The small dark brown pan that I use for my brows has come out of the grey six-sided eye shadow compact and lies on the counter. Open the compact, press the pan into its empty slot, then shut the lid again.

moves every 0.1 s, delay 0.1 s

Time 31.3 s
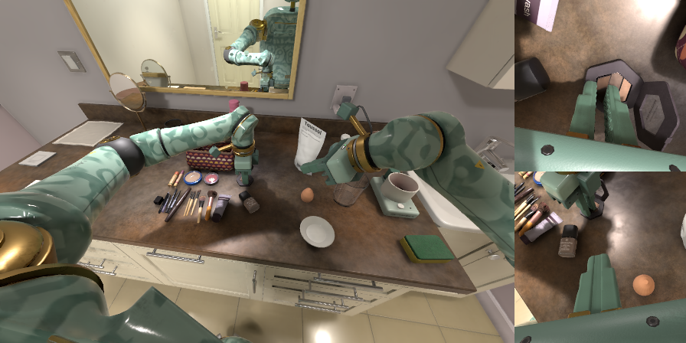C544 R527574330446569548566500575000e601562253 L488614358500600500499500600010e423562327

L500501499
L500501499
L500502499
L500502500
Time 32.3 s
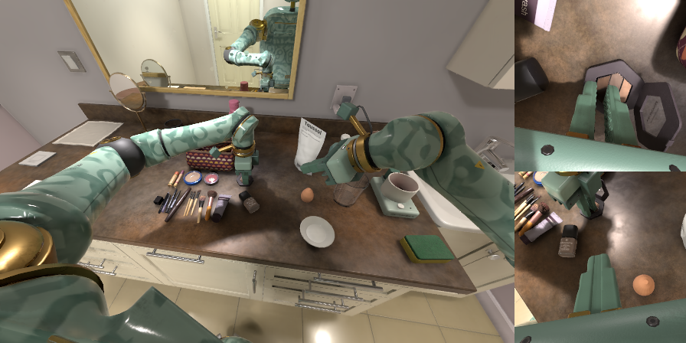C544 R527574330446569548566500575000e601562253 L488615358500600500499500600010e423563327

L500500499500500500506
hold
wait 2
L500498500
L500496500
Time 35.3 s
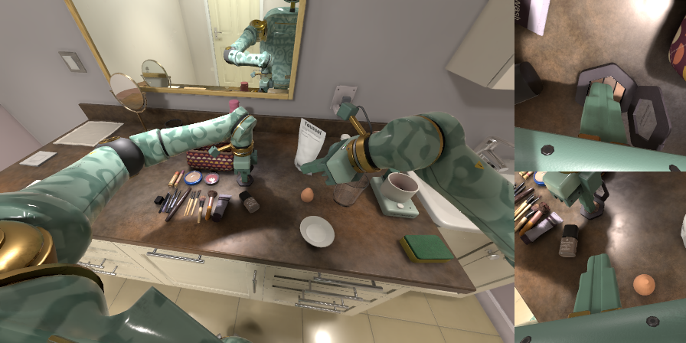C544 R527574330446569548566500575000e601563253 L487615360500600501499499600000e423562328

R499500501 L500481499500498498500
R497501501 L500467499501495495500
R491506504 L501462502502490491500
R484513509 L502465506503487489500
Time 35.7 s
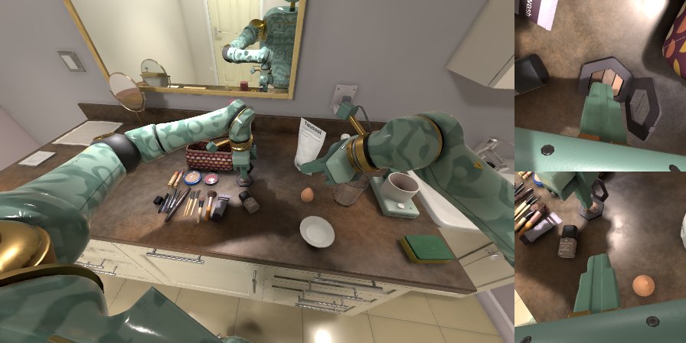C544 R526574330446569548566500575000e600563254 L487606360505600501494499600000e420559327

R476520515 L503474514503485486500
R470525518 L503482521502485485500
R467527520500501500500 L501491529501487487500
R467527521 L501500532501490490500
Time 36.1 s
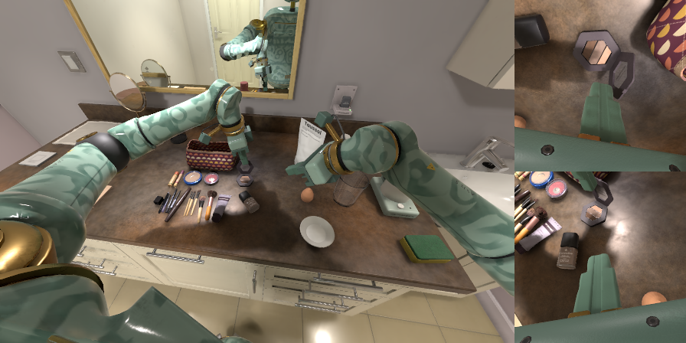C544 R516583337446569547566500575000e590567260 L489596366523597508473499596000e416560326

R468528521 L501508526501494494500e507511499
R468528520 L500513517
R470526518501501499500 L500515508
R473524517 L500515502
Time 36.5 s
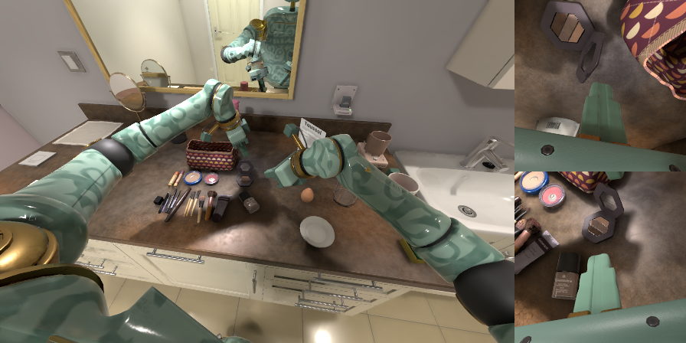C544 R503595346446570547567501575000e576571265 L489600376529595510466500594000e419563325

R478523515 L500510499
R483522512 L500505499
R490517508
R495511504
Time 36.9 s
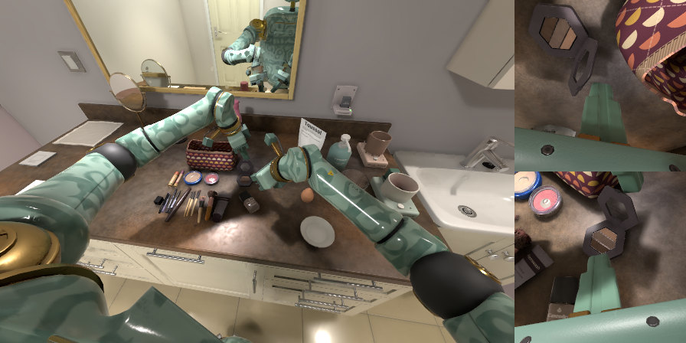C544 R494604352447570548567500574000e566573267 L489604376529595510467500594000e419565325

L500500499
R499501500
hold
hold
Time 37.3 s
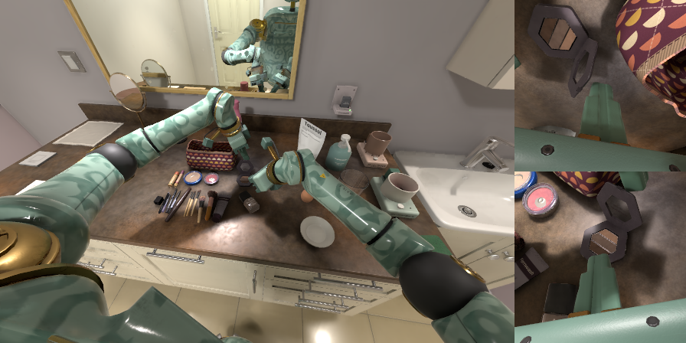C544 R493606353447570548567500574000e565573267 L489604376529595510467500594000e419565325

hold
hold
hold
R501498499
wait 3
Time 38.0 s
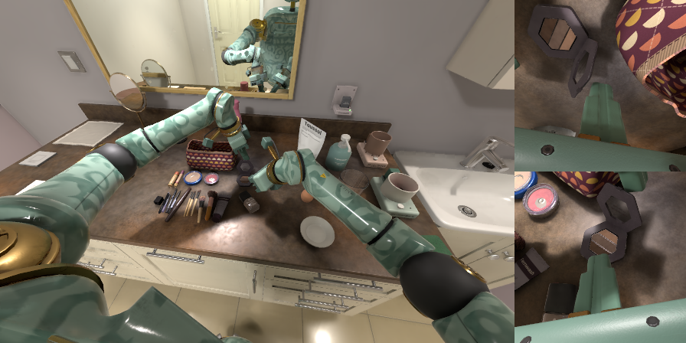C544 R493606352447569548567500574000e565573267 L489604376529595510467500594000e419565325

R497503502
R494507505500501500500
R491511507500502500500
R491512507
R494511505 L500499498
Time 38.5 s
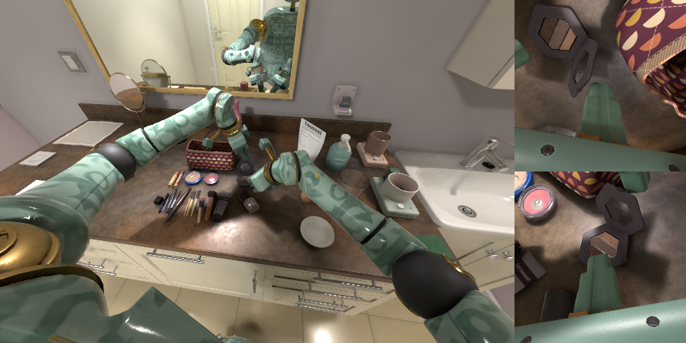C544 R491609354447570549568500573000e561573268 L489604376529595510467500594000e419565325

R497509502 L500498495500500499500
R499505500 L500496489501500497500
R500503499500501500500 L500495484502500495500
L499496483503500491500
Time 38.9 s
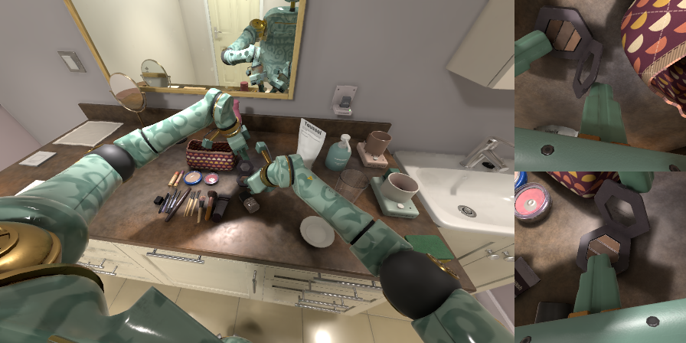C544 R489612356447569549568500573000e558574268 L489603374531595511467500594000e417565324

L499498483504500487500
R500502499 L499500484505500485500
R501499498 L500501484505500485500
R505490495 L500504485504500487500
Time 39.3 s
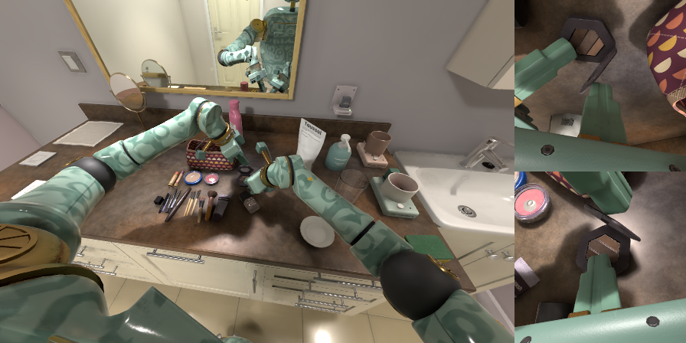C544 R490612356448569550569500572000e558574268 L489603366548586517467499594000e404571315

R509479492 L499506485503499489500
R513469488e524496499 L499508485503499490500
R515465485500500500540e527494498 L498510485503500492500
R516466484 L498512488502500494500
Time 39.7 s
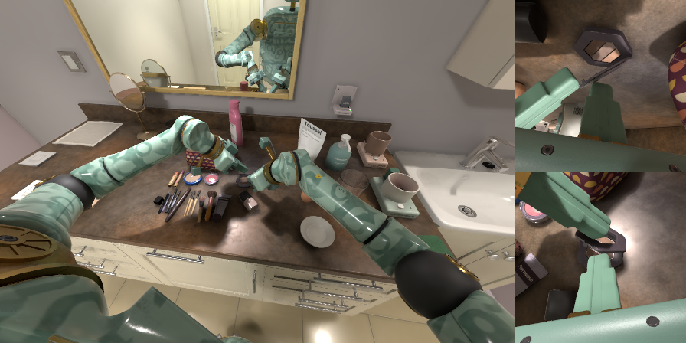C544 R493605353448569550569500572000e564573267 L488605361559578521466500594000e398574308

R515468485500499500540 L499512492501500496500
R515471486500499500540 L499511494
R514473487500500500540 L499509496
R510479490499500501531 L499507497
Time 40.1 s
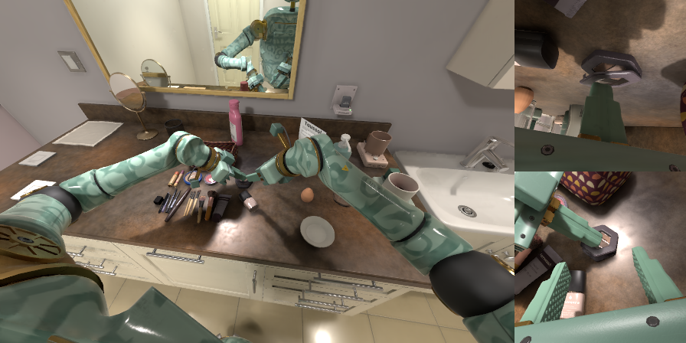C544 R499592347448569550569499572079e575569266 L488610357564573523466500594000e394576303

R506486493 L500507497
R503494496 L500506498
L500505499
L500505499
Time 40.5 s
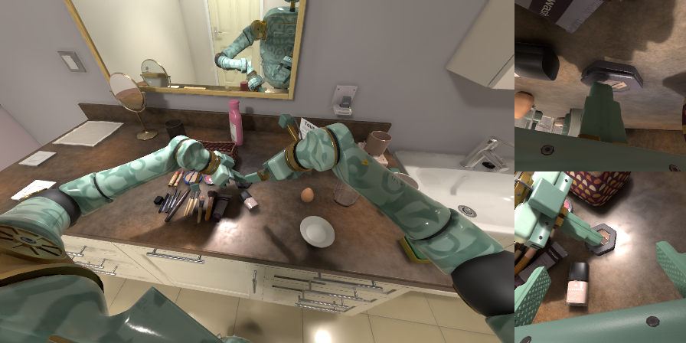C544 R503585344448569550569500572110e580566266 L488612356564573523466500594000e394577302

R500500501
hold
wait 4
R499500501
hold
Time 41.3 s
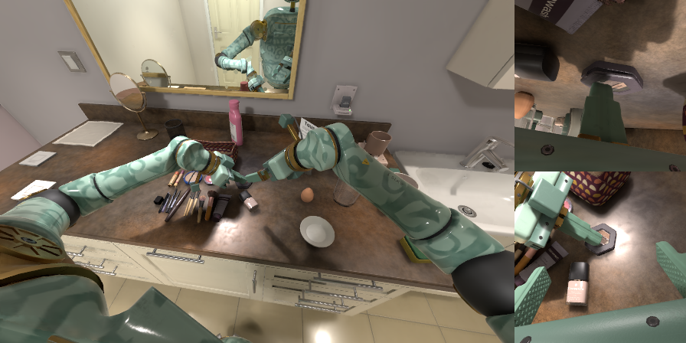C544 R503585344448569549569500572110e580566266 L488612357565573523466500594000e394577302

hold
hold
L500506499
hold
L500507499
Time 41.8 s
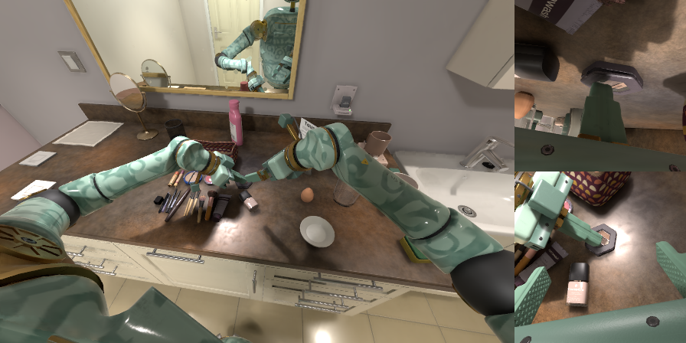C544 R502585344448569549569500573110e579566266 L488612357565573523466500594000e394577302

hold
hold
L499503499
L499500499
L498492499
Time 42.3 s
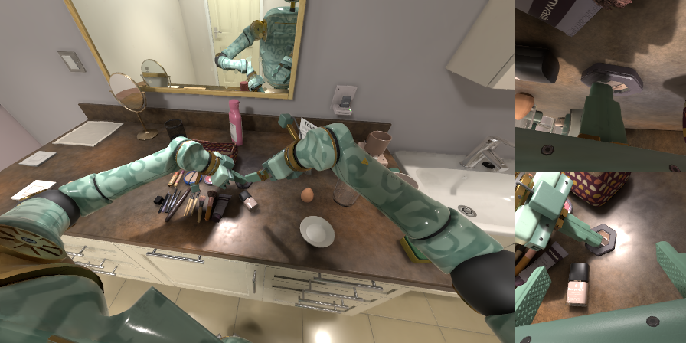C544 R502586344448569549569500573110e579566266 L488612356564573523466500594000e393577302

L497483499500500501528
R500499499 L494475498
L491472496500500500540
L487470495500500500536
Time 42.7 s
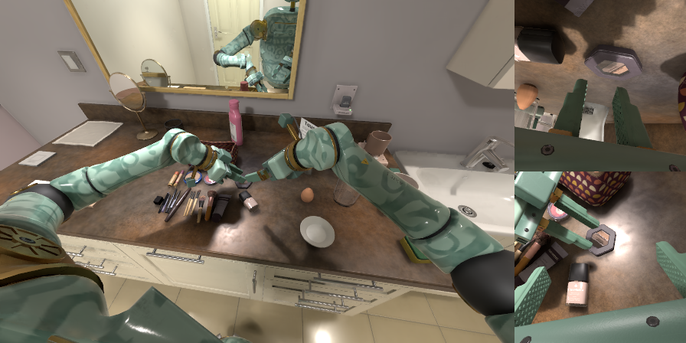C544 R502585344448569549569500573110e579566266 L486605356564574523466500594043e392573302

L486470494500500500540
L486471495500500500537
L488474495499500500517e489481496
L491480496e492486497
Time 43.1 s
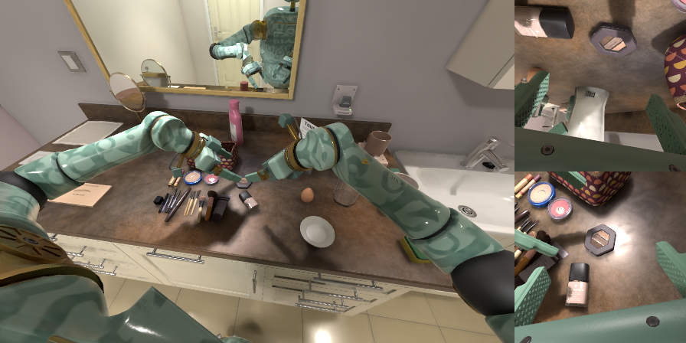C544 R502586344448569549569500573110e579566266 L480592353564574523466500594109e385562301

L494486497500501500500e495490498
L497493498
hold
hold
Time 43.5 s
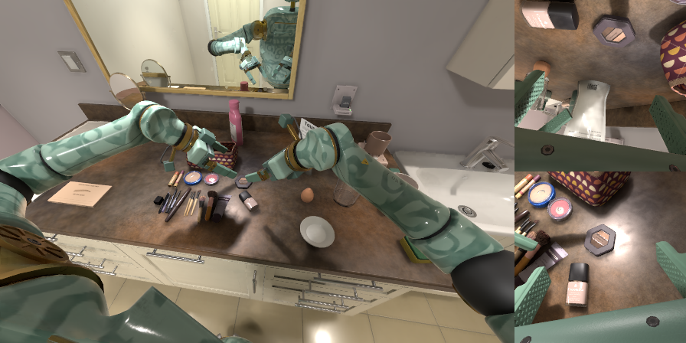C544 R503586344448569549569500573110e579566266 L478588353564574523467500594109e384559301

L500500500
hold
hold
hold
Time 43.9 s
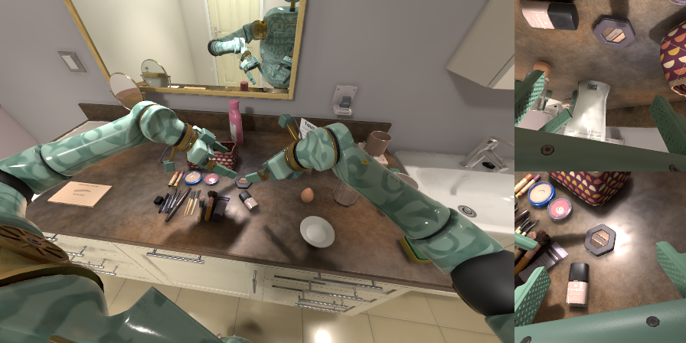C544 R502586344448569549569500573110e579566266 L478588353564574522467500594109e384559301

hold
hold
hold
hold
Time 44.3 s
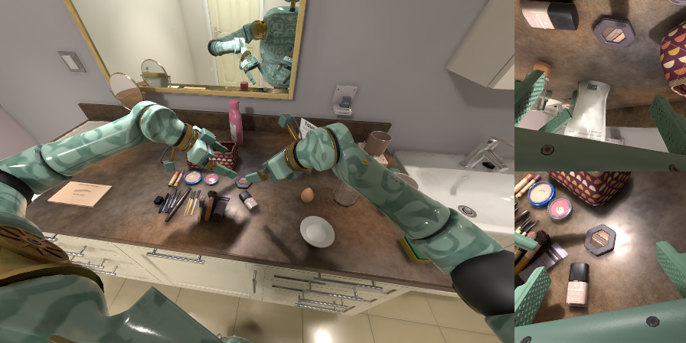C544 R502586344448569549569500573110e579566266 L478588353564574522467500594109e384559301

done
